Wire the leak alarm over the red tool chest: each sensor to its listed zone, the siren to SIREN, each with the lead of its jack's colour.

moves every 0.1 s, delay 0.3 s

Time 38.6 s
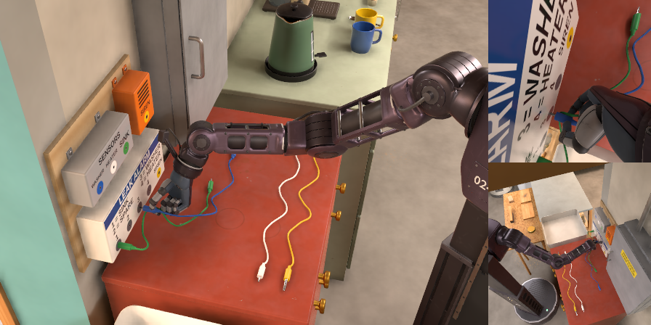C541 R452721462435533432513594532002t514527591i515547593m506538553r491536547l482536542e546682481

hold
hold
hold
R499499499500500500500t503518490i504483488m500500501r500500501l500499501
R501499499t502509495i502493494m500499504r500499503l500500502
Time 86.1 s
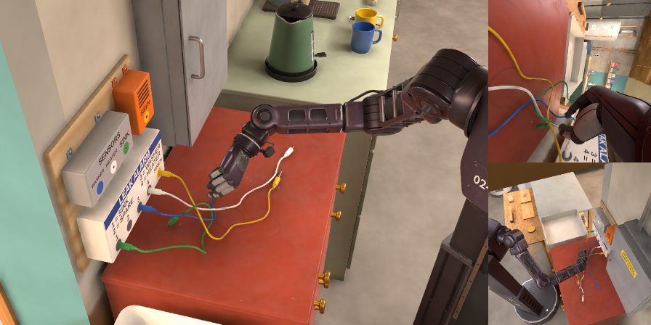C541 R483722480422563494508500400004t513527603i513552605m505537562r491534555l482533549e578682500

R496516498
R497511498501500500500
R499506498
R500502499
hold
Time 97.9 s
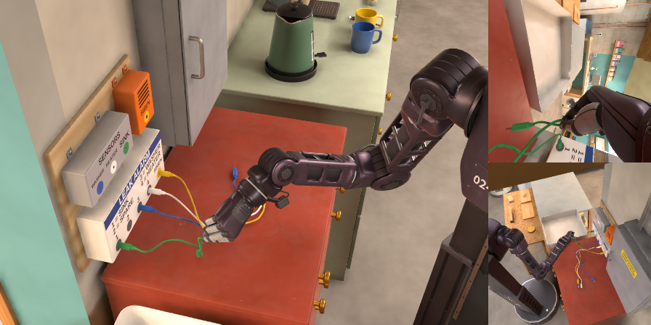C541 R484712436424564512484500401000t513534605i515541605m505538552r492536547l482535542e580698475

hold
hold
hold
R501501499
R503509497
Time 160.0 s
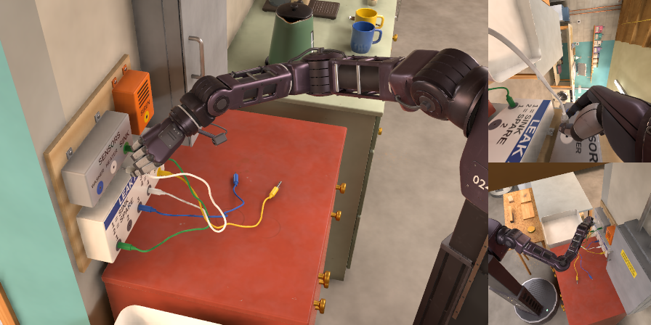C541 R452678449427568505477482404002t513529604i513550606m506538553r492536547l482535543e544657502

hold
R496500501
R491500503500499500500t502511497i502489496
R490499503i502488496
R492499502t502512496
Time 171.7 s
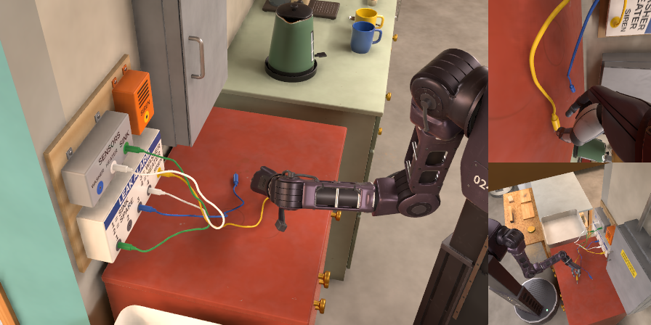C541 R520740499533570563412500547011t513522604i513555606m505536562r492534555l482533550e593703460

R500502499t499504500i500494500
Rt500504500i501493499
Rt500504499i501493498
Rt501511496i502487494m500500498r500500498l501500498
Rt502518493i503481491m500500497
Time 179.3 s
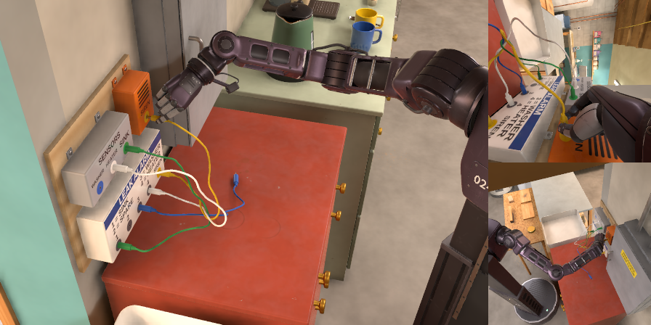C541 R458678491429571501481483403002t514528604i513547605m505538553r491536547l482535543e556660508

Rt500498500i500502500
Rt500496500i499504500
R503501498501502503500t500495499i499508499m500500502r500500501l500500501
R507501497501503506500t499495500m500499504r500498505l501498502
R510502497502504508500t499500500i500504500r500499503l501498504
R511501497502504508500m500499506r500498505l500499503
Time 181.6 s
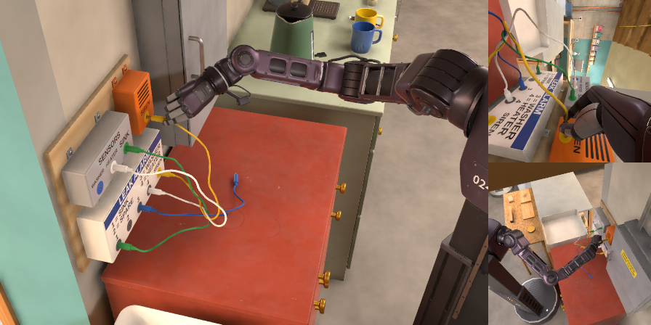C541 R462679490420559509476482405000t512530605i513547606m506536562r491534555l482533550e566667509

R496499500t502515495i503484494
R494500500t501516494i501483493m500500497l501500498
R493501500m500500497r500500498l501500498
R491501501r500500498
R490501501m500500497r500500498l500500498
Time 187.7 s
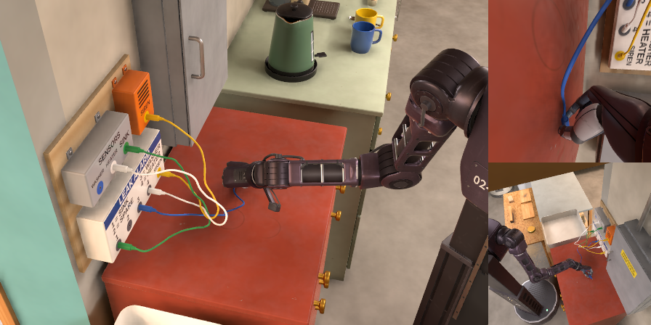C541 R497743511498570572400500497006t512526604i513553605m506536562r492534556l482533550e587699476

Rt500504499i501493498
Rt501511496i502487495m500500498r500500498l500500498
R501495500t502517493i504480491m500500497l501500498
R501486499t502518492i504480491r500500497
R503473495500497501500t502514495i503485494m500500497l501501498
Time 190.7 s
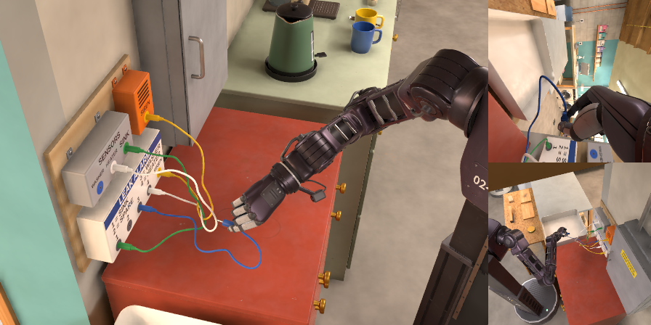C541 R497694429428569510471483406002t515529604i513550606m506538553r492536547l482535542e570680500

R449482511500499501500t501515494i502485494
R451484513t502517493i503483493
R457487513t502518493i504482492
R462489511
R468493509t501517494i503482493
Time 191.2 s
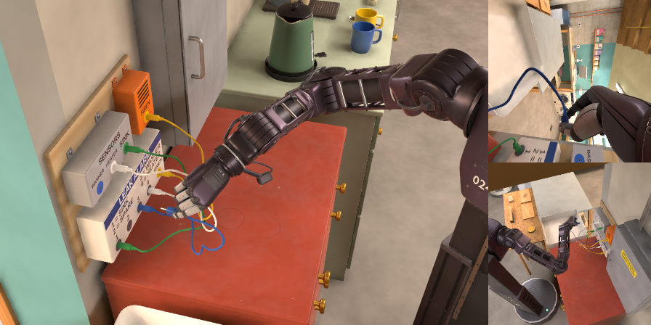C541 R471683428428569506476483405001t514529604i513549605m506538553r492536547l482535542e547665500

R473496507t501511496i502488496
R479498505t500507498i501492498
R484498504
R491499502
hold
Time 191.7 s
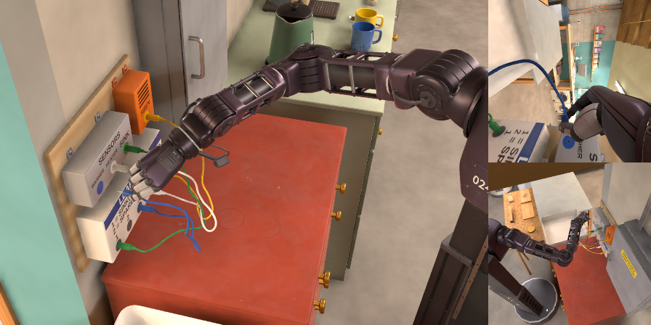C541 R452678433427568506476483404001t514530604i513550605m506538553r492536547l482535542e536651499

hold
hold
hold
hold
hold
R502499499
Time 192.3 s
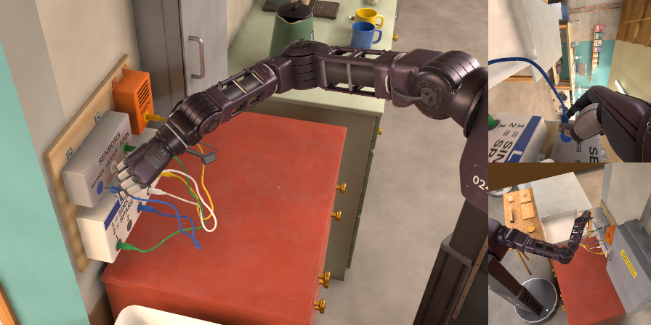C541 R447678435427568506476483405002t513529604i513550606m506538553r492536547l482535542e534649497

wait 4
Re503513497
Re505526492
Re506533488
Re506532486
Re504522489
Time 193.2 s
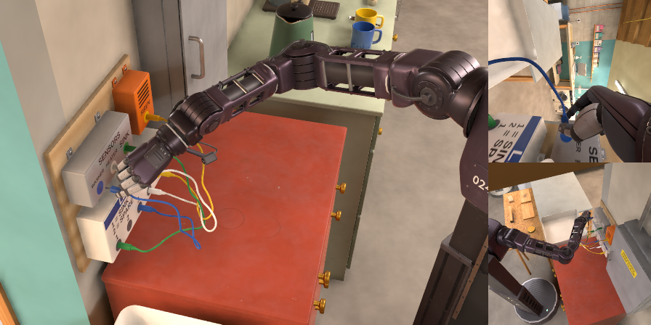C541 R447678435427568506476483404002t513529604i513550606m506538553r492536547l482535542e534650497

hold
hold
hold
R500500500500498500500t500510497i502490496
R499500500500496501500i502489496
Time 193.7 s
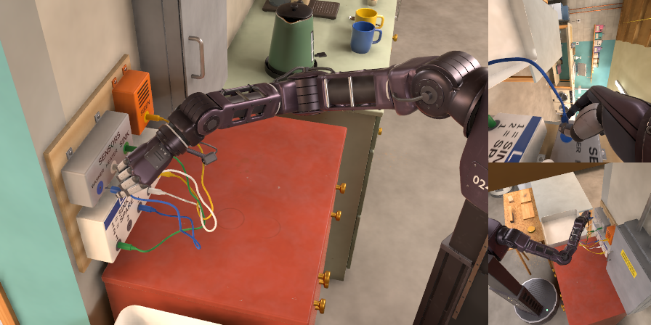C541 R447678434427568506476482404002t513529604i513550606m506538553r492536547l482535542e537663492

R498500501500496502500t500511497i502489496
R498500501500497502500
R497499501500498501500t501511496
R496499500
R495499500
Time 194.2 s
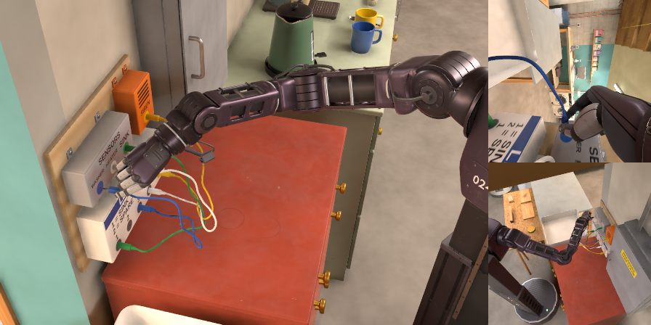C541 R446678435426567503480482404002t512529604i513549605m506538553r492536547l482535542e536661493

R496500500
R497500500
R497500500t501512496i502488495
R496501501t501514495i502485494
R495500501t501517494i503483493
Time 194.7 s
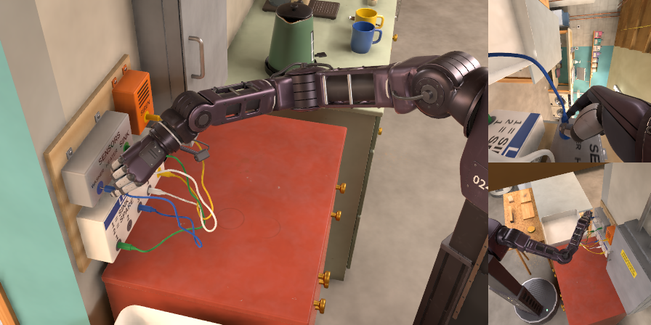C541 R444678435426567502482482403002t513529604i514549605m506538553r492536547l482535542e535660492

R496500500t501519492i503481492
Rt502522491i504479491
Rt502523490i501477489
Ri501476488
hold
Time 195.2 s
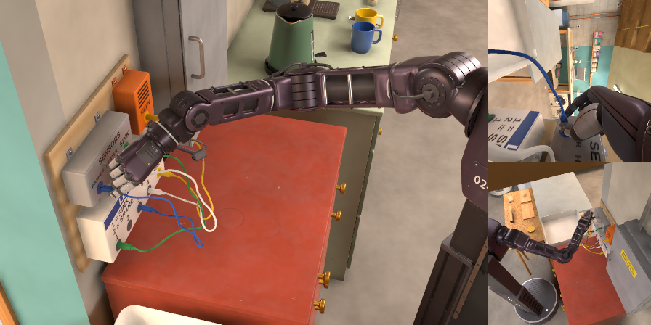C541 R443678436426567502482482403001t514530604i518549606m506538553r492536547l482535542e534660492

hold
hold
Rt503526487i506472485
R499500500t503527486i506471484
R497500501
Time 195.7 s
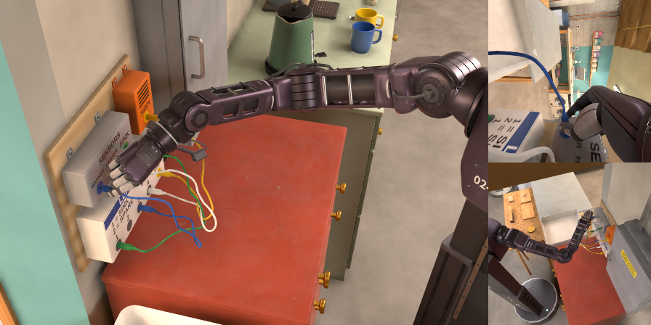C541 R443678436426567501482482403001t513530604i513549605m506538553r492536547l482535542e534660491

R495500501501500500500
R493501502t503526487
R491501502
hold
hold
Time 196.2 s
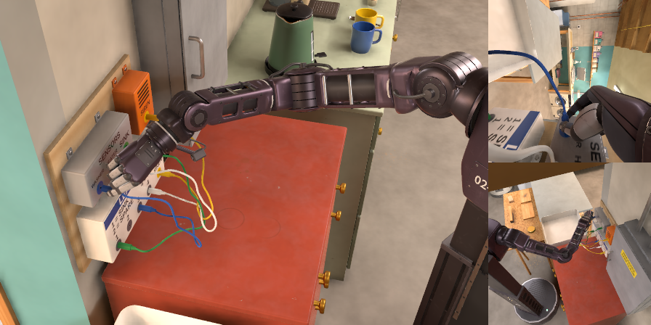C541 R442678436426567502482483403000t514531603i513550605m506538553r492536547l482535542e534660491

hold
R498501501t500514495i503484494
R501500499500500500500t499500500i500499500
R502500499t500498500i499502500
Rt500496500i498504500
R504500498501502502500t500495500i499505499m500500502r500500501l500500501
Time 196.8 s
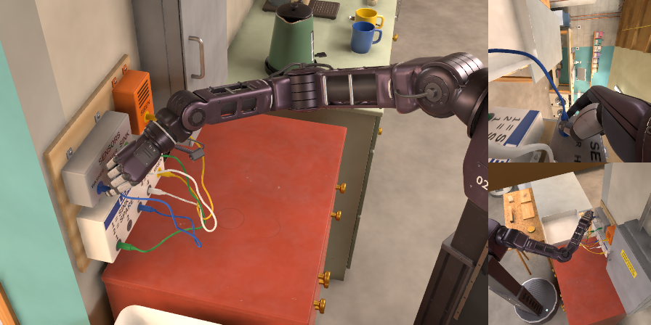C541 R442678436426567502482483403000t515531603i514550606m506538553r492536547l482535542e534659491

R508500496501504504500t499495500m500498503r500497503l500498504
R511501495501505506500t498497501i500502500m500499506r500498505l500499503
R511500496501505506500r500499503l501499505
R509500497501504505500m499500505r500500502
R507501497501503503500m499500504r500501503l501499503
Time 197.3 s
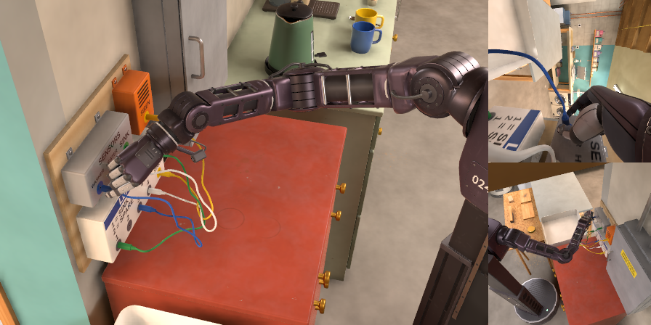C541 R443679436424565504481483403008t515525604i513555605m506537554r492535548l482534544e535660492

R504500498m500500502l500499502
R502500499500501501500m500501502r500500503l500500501
Rl500500501
hold
hold
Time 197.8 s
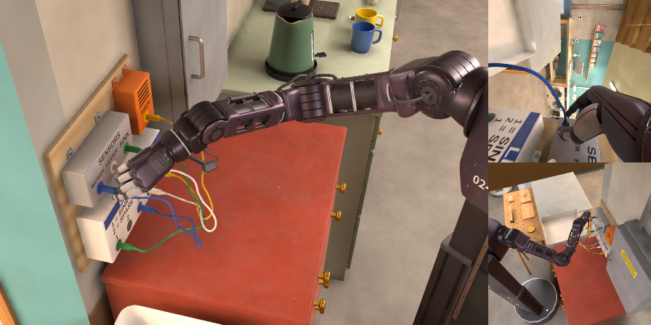C541 R446679435420560509476483405010t513523605i513556606m505536561r492534553l482533549e539667491

Rt499506500i500494500
R500500499
Rt500506500i501493500
Rt500505500i501493500
Rt500505500i501493500
Rt500505500i501493499
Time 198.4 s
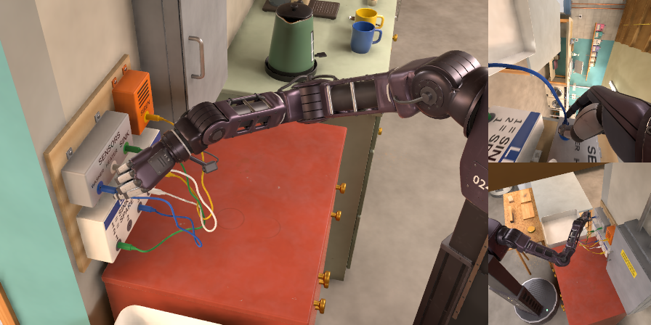C541 R446679435420559509476482405004t512527605i513552606m505537562r492534555l482533550e539667491

Rt500505499i501493498
R500500500t501512496i502487496m500500498r500500499l500500499
R498499500t502517494i503483493m500500497r500500497l501500498
R497498500t502517494i503482493
R495498500t502518493i504481492m500500497l501500498
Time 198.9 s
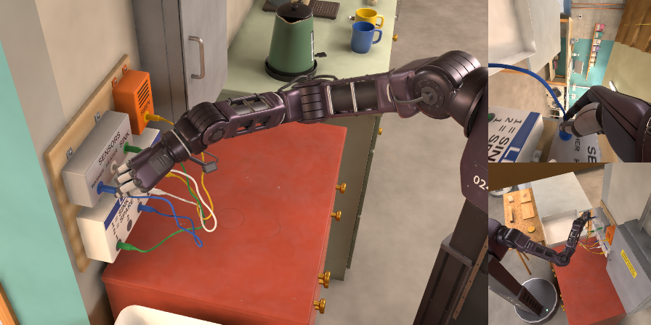C541 R446679435420559509476482405000t512531606i514547606m505537562r492534555l482533550e539667491

R493500501r500500498l500500498
R492500502m500500497r500500498
R490500502r500500498l500500498
R489501502
R488501503m500500498r500500498l500501498
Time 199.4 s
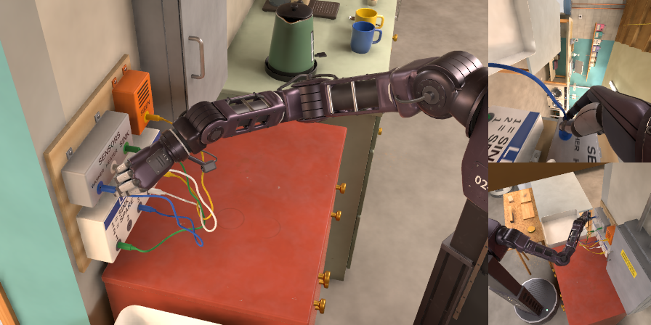C541 R446679435420560509476482405000t514531605i514545606m505537558r492534552l483533547e538666491

R488500504
R488499505
Rm500500498r500501498l500501499
hold
Rm500501498l500501499
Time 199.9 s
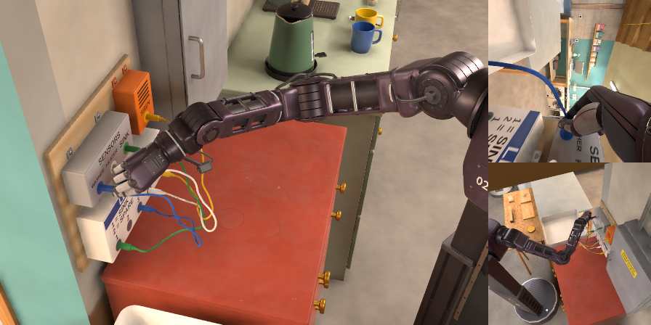C541 R444679435421560509476482405000t516534605i514540604m505537555r492534549l482534545e537665490

Rr499501499l500501499
hold
R494498503t498514495i502490496m500500501r500501500
R500499501500500500500t497502498i500502500m500499504r500499503l501499503
R503500499t496489500i498516501m500498507r500498507l501497504
R503500499t496483500i497520500m500500506r500499505l501498506
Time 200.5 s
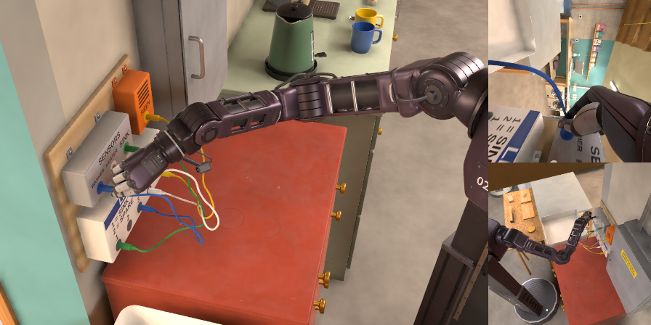C541 R444679435421560509476482405000t517533605i514540604m505538553r491535547l482535543e537665490

R503498498t496481500i497521500m500500505
Rt499490500i499511500m500499503r500500502l500500502
R504495498t500497500i500503500m500500502l500500501
R504491500i500499500m500500501r500500502l500500501
R508484500t500501500
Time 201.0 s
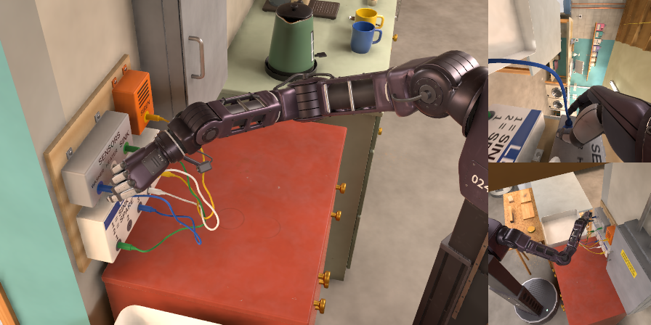C541 R444680435421560509476482405019t513517604i513561605m505537561r492534553l482533549e537666490

R516479499
R528477497
R540480495
R548485494
R551489495
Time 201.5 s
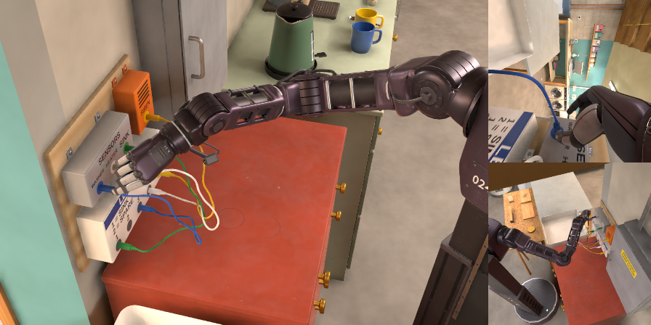C541 R448673435421560509476482405020t513517604i513562605m505536562r492534555l482533550e538664492

R548492497
R542494497
R533495497
R524496497
R516498498
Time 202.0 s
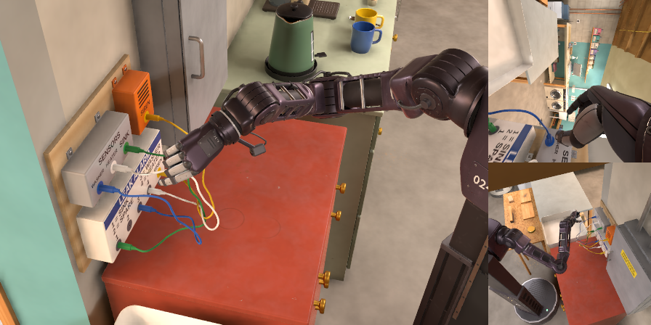C541 R471667433421560509476482405020t513517604i513562605m505536562r492534555l482533550e548669498

hold
hold
hold
hold
R501499498
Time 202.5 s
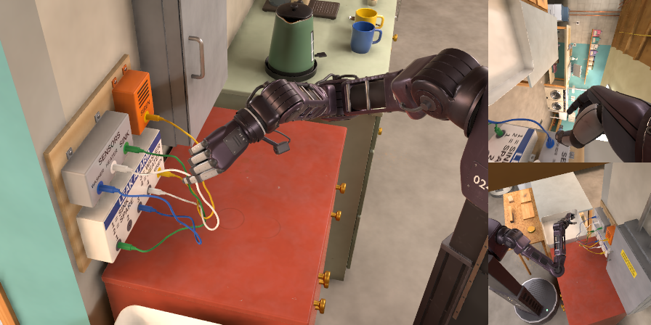C541 R480665433421560509476482405020t513517604i513562605m505536562r492534555l482533550e554672499

hold
hold
hold
hold
hold
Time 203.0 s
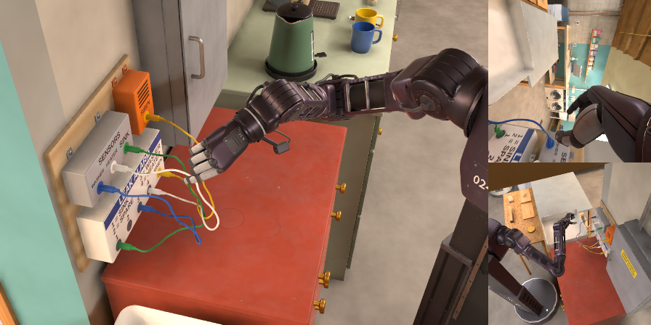C541 R480665433421560509476482405020t513517604i513562605m505536562r492534555l482533550e553672499

hold
hold
hold
hold
hold
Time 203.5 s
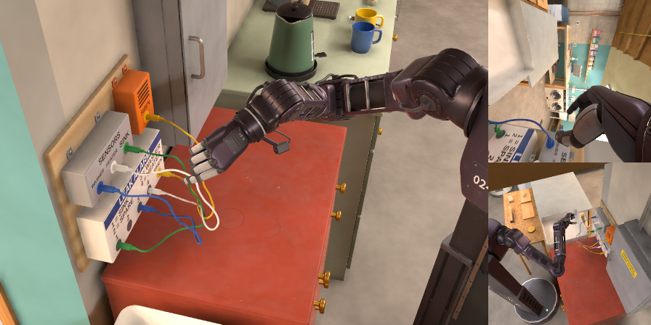C541 R480665433421560509476482405020t513517604i513562605m505536562r492534555l482533550e553672499

done
